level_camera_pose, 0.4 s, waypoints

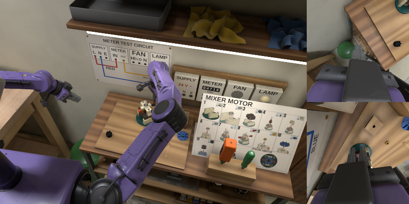R 23 848 759, 0 100 0, 51 0 -86, 13. L -372 821 755, 45 84 29, 53 0 -85, 0. Base. Camera 947, 0 74 67, 100 0 0
R506712440500600500551500414013 L407705439545584529553500415000 B500500500

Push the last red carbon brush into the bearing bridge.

R505712439500600500551500414000 L407705439545585528553500415000
